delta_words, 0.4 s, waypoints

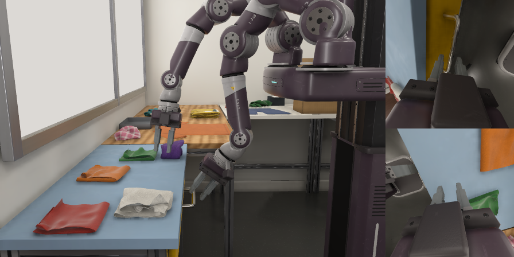R -102 267 1034, -14 98 -17, -99 -13 11, 32. L 12 391 960, -58 81 10, 81 58 0, 30. Base. Camera 1136, 0 19 98, 100 1 0

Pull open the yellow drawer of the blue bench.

R right 0 L left 19 down 32 away 4 tipaway 0 B500500500
